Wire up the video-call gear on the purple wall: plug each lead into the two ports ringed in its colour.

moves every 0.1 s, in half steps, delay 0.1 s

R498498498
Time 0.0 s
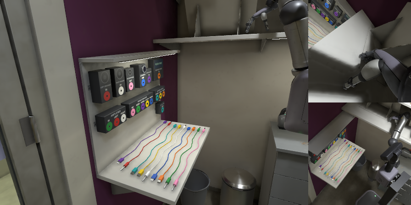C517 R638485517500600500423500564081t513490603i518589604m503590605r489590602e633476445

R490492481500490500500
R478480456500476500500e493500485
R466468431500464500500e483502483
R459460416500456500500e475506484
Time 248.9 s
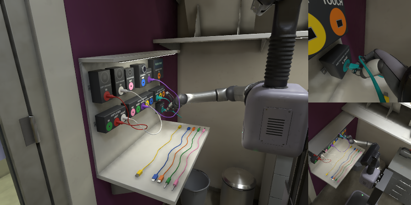C517 R517607551433566534550506586004t511528605i514550606m506538553r492536547e607568499

R488500499494504503500t504527489i503472486
R482500500491506507500t504527488i502471485
R478498500498508502500
R480498500506508499500
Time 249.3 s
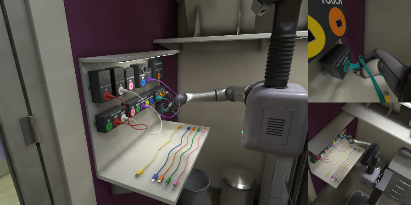C517 R516607551433566534552510585002t510529604i514550606m506538553r492536547e606569499

R484500501502506500500
R484502499494504503500
R486502499
R486500499498500502500
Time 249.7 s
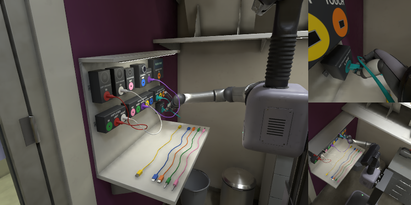C517 R516607552434566536555510583002t509529604i513550606m506538553r492536547e604569499

hold
hold
hold
hold
R494502497504492498500t507525489i506472486
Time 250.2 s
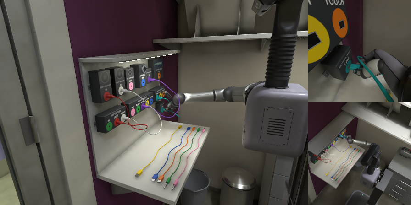C517 R516607552434566536555510583002t508530604i513550606m506538553r492536547e603569499

R500502498506488497500t507524490i506473487
R502502498506488497500t506518493i504480491m500500502r500499502
R500502498t504505498i501494497m499500504r500498505
Rt503495500i500504499m499498507r500499505
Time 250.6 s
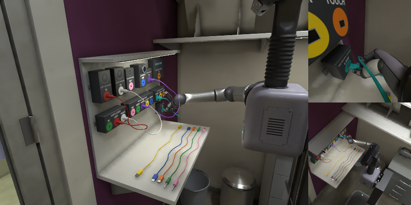C517 R516607552433566535551507586003t510529604i513550606m506538554r492536548e605569499

Rt503494500i500505499m500499507r500499505
R498500498500498500500t503494500i500505499r500499505
Rt501497500m500500502
Ri500501500m500500502
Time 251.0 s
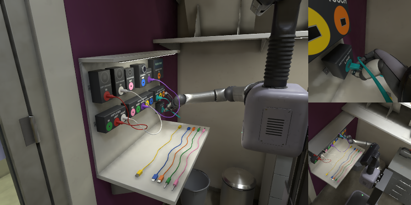C517 R515608552433566534550507586010t513523604i513555605m506536561r492534554e606569499

R502498496t500503500
R507500493t500511498i501492499m500500499r500500499
R515500489t501518494i502484495m500500497r500500497
R519502486t502520493i503482493
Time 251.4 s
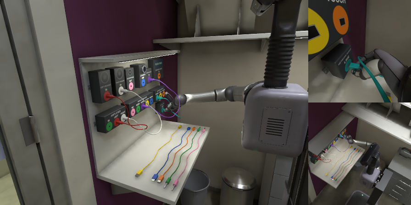C517 R516608551433566534550507587004t513528604i513553604m506536561r492534555e606569499

R523502484t500510497i501491497m500500497
R521500484t499501500i499500500m500500497r500500498
Rt499500500r500500498
Rm500500498r500500498
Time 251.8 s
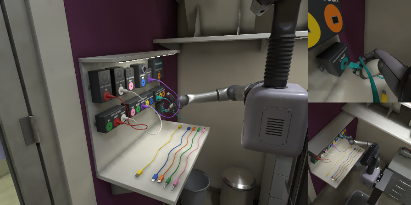C517 R519608549433566534550507587004t513528604i513553604m506536558r492534552e609568499

R500500498t500502500i500498500m500501500r500501499
Rt501509498i502492498
Rt502516494i503485494m500501499r500501499
Rt502519493i503481493m500500498r500501498
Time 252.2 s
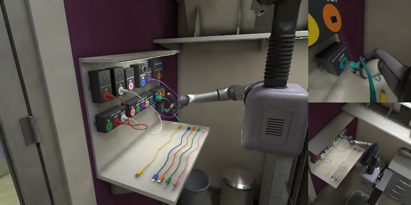C517 R519608549433566534550507587003t513529604i513553605m506537557r492534551e610567499

hold
R498496500m500500498r500501498
R494496499t502519493m500500498r500501498
R484496503t502519492i504481492
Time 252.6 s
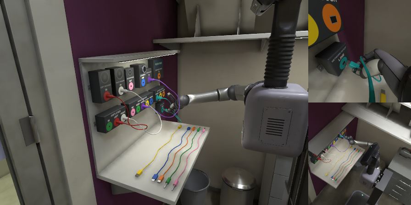C517 R519608549433566534550507586002t513530604i513552605m506537555r492536548e610567499

R473498506
R465500509e466520497
R463500509
R471500508t506516494i492486494m500501499
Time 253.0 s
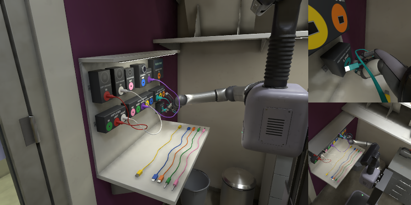C517 R516608551433566534550507586000t507534602i524548604m506537553r492536547e607568499

hold
hold
Rt511514495i498482492
Rt512517494i501481492
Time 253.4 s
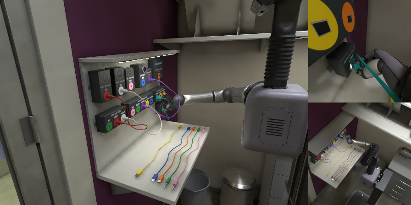C517 R513609552433566534550507587000t503532602i514550605m506538552r492536547e603570499

hold
hold
hold
hold
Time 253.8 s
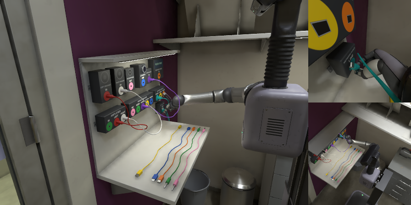C517 R513609552433566534550507587001t504530603i514549605m506538552r492536547e603571499

hold
hold
hold
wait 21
R515498483
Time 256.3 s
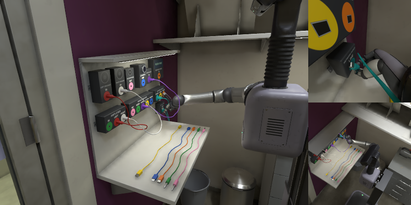C517 R513609551432566534550507587001t504530603i514549605m506538552r492536547e603570499

R531500468
R536510453502500498500
R529520442504498498500
R510536431506496499500
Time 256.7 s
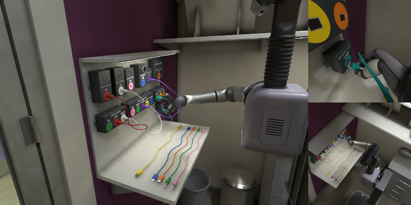C517 R517609547433566534550506587001t505530603i514550605m506538552r492536547e607569499

R492550423506494499500
R481560420508494499500
R475560422508494499500e475538490
R476558432506494499500e475542488
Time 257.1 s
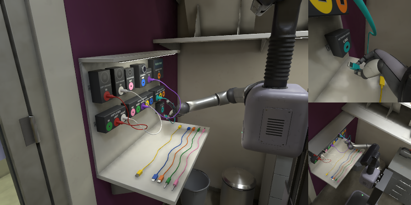C517 R516617536432565535547503588002t505530603i514550605m506538552r492536547e608571498

R480554446506496499500
R487550463
R492546477
R495542486
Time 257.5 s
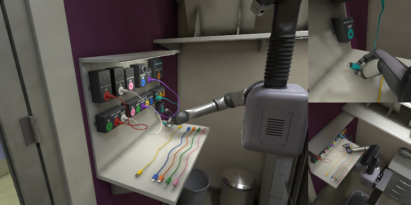C517 R513626528432564535545500589001t505530603i514550605m506538552r492536547e603578496

R497538492
R500528496
hold
hold
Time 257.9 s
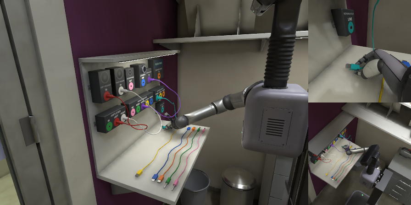C517 R512630527431564535545499589001t505530603i514549605m506538552r492536547e602580496

hold
hold
hold
hold
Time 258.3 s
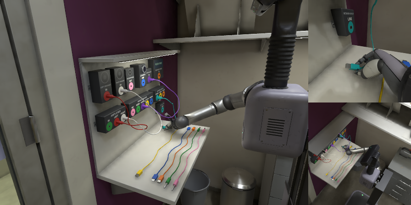C517 R512630527431563535545499589001t506530603i515549605m506538552r492536547e602580496

Rt505512496i501489496
Rt500501500i500499500
Rt500499500i500501500
Rt500497500i500502500
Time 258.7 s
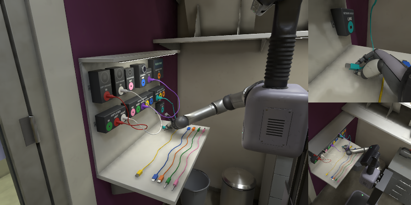C517 R513630527431564535545499589003t507529604i515551605m506538552r492536547e602580496

Rt498496499i500502499
Rt499490500i500506500m500499502r500499502
Rt501488501i499508500m500499506r500499504
Rt502487501i498507500m500499507r500498505
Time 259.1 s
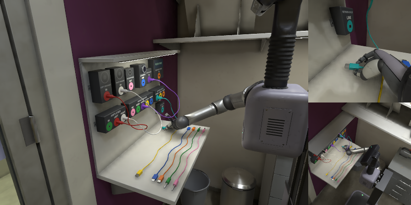C517 R513631528432564535545499589008t509526603i515556605m506537553r492536548e602580496

Rt503489501i498502500m500499506r500499505
R498500498t502492501m499500504r500499504
R504494496t502495501m499500503r500500503
R513484491
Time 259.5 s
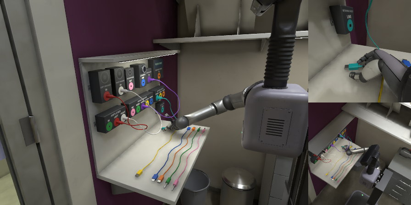C517 R513631527432564535545500589022t513514604i513560605m505536561r492534554e602580495

R523474486t500502500r500500501
R532468483t499505500
R530470482t499506500
R521480488
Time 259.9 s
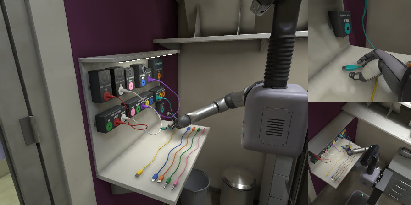C517 R516628526432564535545500589020t513516605i513560605m505536562r492534555e605578496

hold
hold
Rt500501500i500499500
Rt500506499i500494499
Rt500503500i500497500
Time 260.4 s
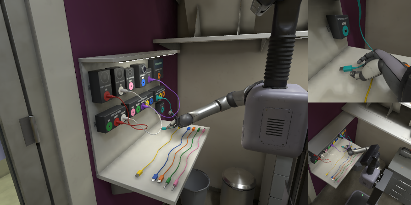C517 R518626525432564535545500589017t513519605i513560605m505536562r492534555e607576497

Rt500505499i500496499
Rt501512497i502489497m500500498r500500498
Rt500502500i500498500m500500501r500500501
Rt501507498i501493498m500500499r500500499
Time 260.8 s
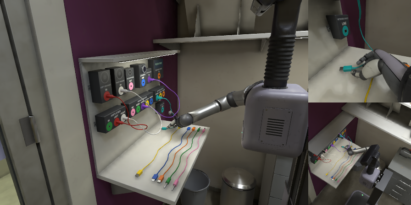C517 R518626525432564535545500589007t513526604i513554604m505536562r492534555e607576497

Rt499494502i499505502m500500501r500500501
hold
hold
Rt500497500
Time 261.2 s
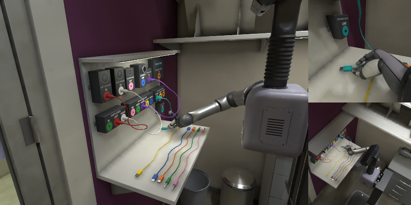C517 R518626525432564535545500589007t513526604i513554605m505536562r492534555e607576497

hold
hold
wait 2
R496504504500484500500t500502500i500497500
R493512509498468498500t500506499i500493498m500500499r500500499
